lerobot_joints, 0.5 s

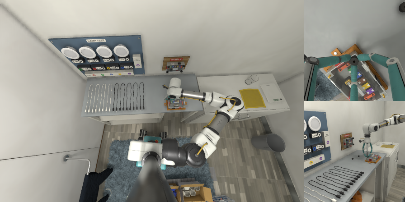R joints 91 45 -101 126 80 -80 139, 504 -120 56, 0 0 -100, 53 -85 0, 16, tips 0 -15 199, 13 7 199, -13 7 199. Torso joints 341. Base. Camera 107 6 1042, 34 4 -94, 10 -99 0
{"j1.pos": 91.0, "j2.pos": 45.1, "j3.pos": -101.4, "j4.pos": 125.5, "j5.pos": 80.3, "j6.pos": -80.0, "j7.pos": 139.3, "grip.pos": 9, "thumb_x.pos": 0.0, "thumb_y.pos": -15.0, "thumb_z.pos": 199.1, "index_x.pos": 12.7, "index_y.pos": 6.8, "index_z.pos": 199.4, "middle_x.pos": -12.6, "middle_y.pos": 6.9, "middle_z.pos": 199.3, "t1.pos": 340.8, "forward.pos": 0.0, "left.pos": 0.0, "turn_left.pos": 0.0}

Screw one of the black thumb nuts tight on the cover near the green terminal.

{"j1.pos": 92.0, "j2.pos": 44.9, "j3.pos": -102.7, "j4.pos": 125.3, "j5.pos": 80.8, "j6.pos": -79.0, "j7.pos": 116.7, "grip.pos": 13, "thumb_x.pos": 0.0, "thumb_y.pos": -17.7, "thumb_z.pos": 199.1, "index_x.pos": 15.5, "index_y.pos": 8.8, "index_z.pos": 199.6, "middle_x.pos": -14.9, "middle_y.pos": 8.6, "middle_z.pos": 199.4, "t1.pos": 341.1, "forward.pos": 0.0, "left.pos": 0.0, "turn_left.pos": 0.0}
